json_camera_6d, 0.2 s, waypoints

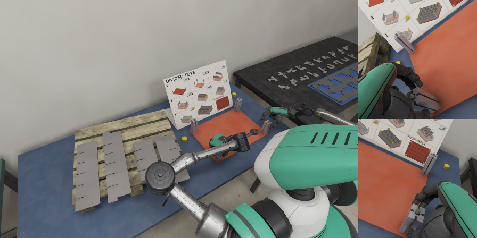R 483 28 1051, -27 74 61, -49 -65 58, 40, tips 15 20 124, 24 74 126, 7 74 125, -10 40 63, -22 40 56. L 198 153 933, 3 69 73, 54 60 -59, 41, tips 15 -19 124, 24 -75 126, 7 -75 125, -10 -40 63, -21 -40 57. Base. Camera 858, -1 -69 -72
{"right": {"position": [0.483, 0.028, 1.051], "rotation": [-0.830, 0.149, -0.538, -0.491, -0.653, 0.577], "gripper": 0.040, "thumb": [0.015, 0.020, 0.124], "index": [0.024, 0.074, 0.126], "middle": [0.007, 0.074, 0.125], "ring": [-0.010, 0.040, 0.063], "little": [-0.022, 0.040, 0.056]}, "left": {"position": [0.198, 0.153, 0.933], "rotation": [0.839, -0.412, 0.355, 0.543, 0.598, -0.590], "gripper": 0.041, "thumb": [0.015, -0.019, 0.124], "index": [0.024, -0.075, 0.126], "middle": [0.007, -0.075, 0.125], "ring": [-0.010, -0.040, 0.063], "little": [-0.021, -0.040, 0.057]}, "base": [0.000, 0.000, 0.000]}

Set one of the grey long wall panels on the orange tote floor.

{"right": {"position": [0.483, 0.002, 1.024], "rotation": [-0.830, 0.149, -0.538, -0.491, -0.653, 0.577], "gripper": 0.047, "thumb": [0.015, 0.015, 0.124], "index": [0.024, 0.078, 0.126], "middle": [0.007, 0.077, 0.125], "ring": [-0.010, 0.040, 0.065], "little": [-0.022, 0.040, 0.057]}, "left": {"position": [0.198, 0.128, 0.907], "rotation": [0.839, -0.412, 0.354, 0.543, 0.598, -0.590], "gripper": 0.047, "thumb": [0.015, -0.016, 0.124], "index": [0.024, -0.078, 0.125], "middle": [0.007, -0.078, 0.125], "ring": [-0.010, -0.040, 0.065], "little": [-0.021, -0.039, 0.059]}, "base": [0.000, 0.000, 0.000]}
